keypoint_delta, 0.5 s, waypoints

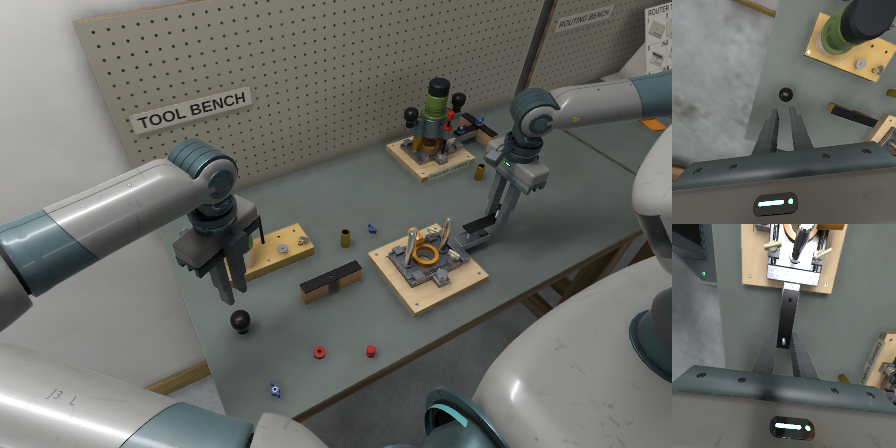R 360 679 696, 0 100 0, -45 0 90, 24. L -174 614 442, -1 100 0, 56 1 83, 20. Base. Camera 761, 0 71 70, 100 0 0

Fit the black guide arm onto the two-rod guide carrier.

R502510503489500519510501477 L500500500 B500500500
